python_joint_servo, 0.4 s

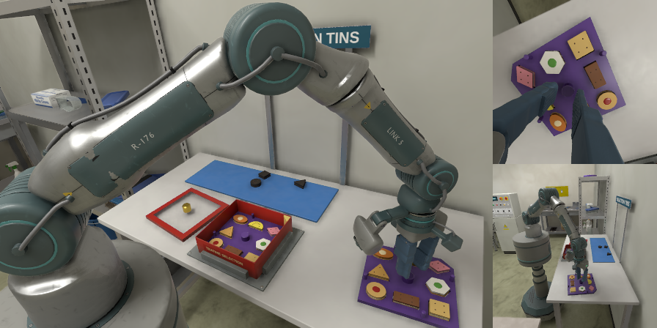R joints 58 56 82 0 42 -98, 370 -543 50, 0 1 -100, -63 77 1, 30. Torso joints 231. Base. Camera -177 -444 611, 80 37 -48, 36 -93 -11
arm.servo_j([1.013, 0.983, 1.429, 0.006, 0.733, -1.705])
arm.gripper.move(0.030)
torso.move(0.231)
base.move(0.000, 0.000, 0.000)

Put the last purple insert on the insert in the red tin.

arm.servo_j([1.013, 1.016, 1.428, 0.008, 0.695, -1.707])
